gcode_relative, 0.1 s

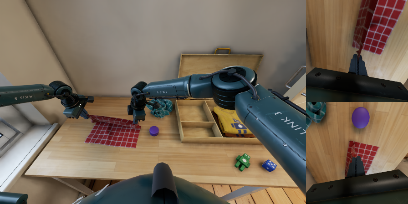R 483 124 845, 3 20 -98, -93 -36 -11, 1. L 495 397 848, 19 -1 -98, -98 2 -19, 2. Base. Head 4 42. Camera 113 6 1320, 74 5 -67, 7 -100 0

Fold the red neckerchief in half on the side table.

T1 G91 G1 X-6.6 Y1.0 Z-5.4 A-0.4 B0.3 C0.4 S0.0
T2 G91 G1 X-6.4 Y1.6 Z-5.2 A-0.1 B-1.2 C-0.2 S0.0
